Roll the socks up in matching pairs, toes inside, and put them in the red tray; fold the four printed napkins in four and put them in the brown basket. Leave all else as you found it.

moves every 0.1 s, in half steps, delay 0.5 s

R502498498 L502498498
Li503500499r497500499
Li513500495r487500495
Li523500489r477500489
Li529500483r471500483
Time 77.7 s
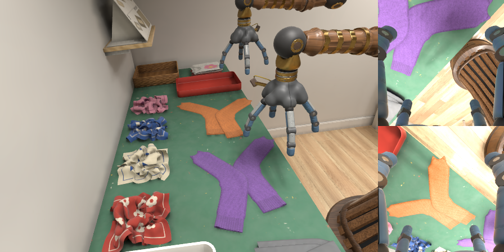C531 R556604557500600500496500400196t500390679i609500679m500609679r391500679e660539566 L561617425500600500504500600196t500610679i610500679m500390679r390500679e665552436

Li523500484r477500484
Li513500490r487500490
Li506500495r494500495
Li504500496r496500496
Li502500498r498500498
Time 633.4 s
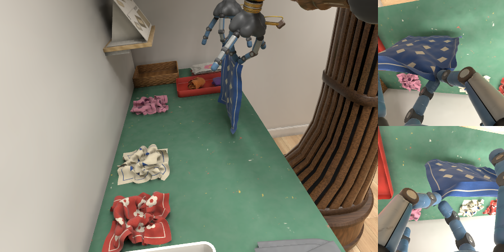C531 R533575549486597479447474419000t500487676i616500677m500506672r384500677e556487666 L538575484482597519565526429000t500503675i646500658m500484675r354500658e581513371

hold
hold
hold
R496506500 L496506500
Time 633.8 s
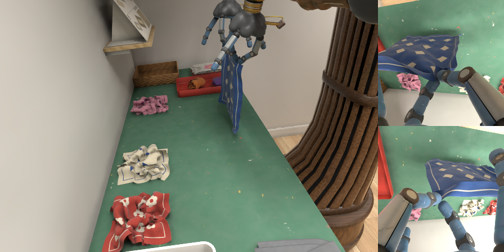C531 R533575549486597479447474419000t500487676i616500677m500506672r384500677e556487666 L538575484482597519565526429000t500503675i646500658m500484675r354500658e581513371

R490516501 L488514499
R486518501 L486518497
R486518501 L488518497
R488518501 L488518497
R488516499 L486518497
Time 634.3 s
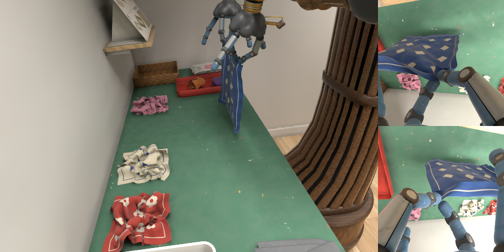C531 R533575550486597479447474419000t500487676i616500677m500506672r384500677e556487666 L538575484482597519565526429000t500503675i646500658m500484675r354500658e581514371

R480518497e491508489 L480518497
R468520498e489506491 L470520498
R464520500 L464522496
R464520498 L464522496
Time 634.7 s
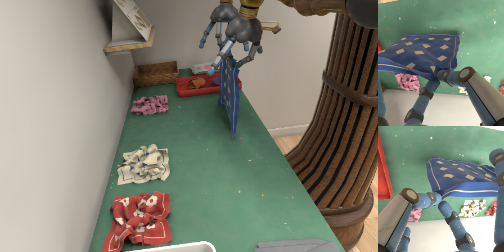C531 R529580550486597479447475419000t500487676i616500677m500506672r384500677e555490665 L534580483483597519565526429000t500503675i646500658m500484675r354500658e581516371

R466522498 L466520496
R466520498 L468518496
R470516498 L470516496
R472514498 L472514498
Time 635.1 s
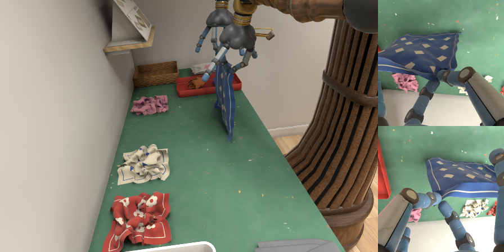C531 R523584549486597479447475419000t500487676i616500677m500506672r384500677e553492664 L528585482483597519565526429000t500503675i646500658m500484675r354500658e580518373

R472512498 L472512498e489502509
R472512498 L472512498e487498509
R472512498 L472512498
R472512496e487506485 L472512498
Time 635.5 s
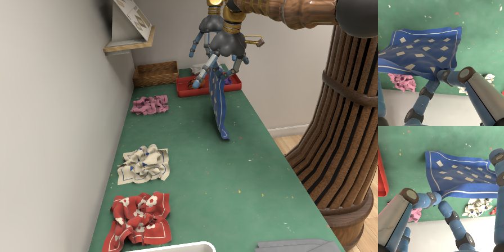C531 R515589549486597479447475419000t500487676i616500677m500506672r384500677e551495661 L520589481483597519565526429000t500503675i646500658m500484675r354500658e578520375

R472512496e487506485 L472512498
R472514498e489506489 L472512498
R472518498 L472516498
R472520498 L472520496
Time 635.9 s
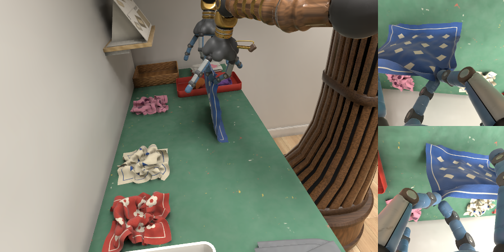C531 R508592548486597479447475419000t500487676i616500677m500506672r384500677e549498659 L513592481483597519565526429000t500503675i646500658m500484675r354500658e576520376

R472522498 L472524496
R472524498 L472524498
R472524498 L472524500
R472524500 L472524498
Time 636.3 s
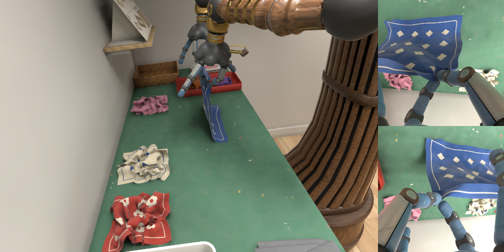C531 R501596548486597479447475419000t500487676i616500677m500506672r384500677e547499656 L506596481483597519565526429000t500503675i646500658m500484675r354500658e573522379

R472522500 L472524496
R472522498 L474522498
R476522495e487514481 L476522499e487506515
R480524497e489512481 L478524497e487506515
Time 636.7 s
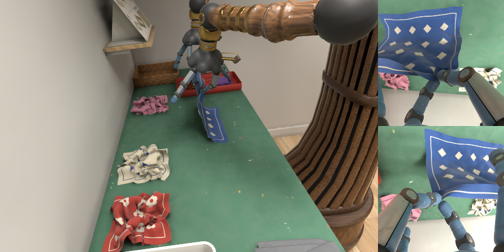C531 R494601547486597479447475419000t500487676i616500677m500506672r384500677e545503653 L499601480483597519565526429000t500503675i646500658m500484675r354500658e571524381

R480524499 L480524497
R480524499 L482522499
R482522497 L480522499
R482522497 L480522497
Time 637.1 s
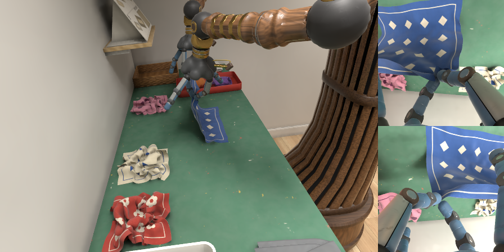C531 R488607546486597479447475419000t500487676i616500677m500506672r384500677e543506650 L493607480483597519565526429000t500503675i646500658m500484675r354500658e569526384

R480524499 L480522497
R482522499 L482522499
R490512499 L490514499
hold
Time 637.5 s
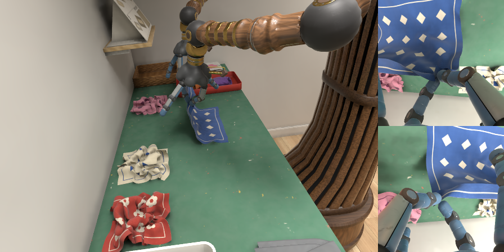C531 R483613546486597479447475419000t500487676i616500677m500506672r384500677e541510647 L488613479483597519565526429000t500503675i646500658m500484675r354500658e567529387

L502496500
hold
hold
hold
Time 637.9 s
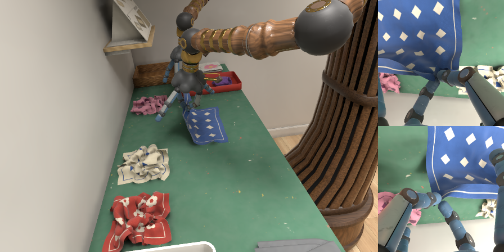C531 R479617546486597479447475419000t500487676i616500677m500506672r384500677e540513644 L484618479483597519565526429000t500503675i646500658m500484675r354500658e566531390

hold
hold
R508508502 L508508500
R514518501 L512518499
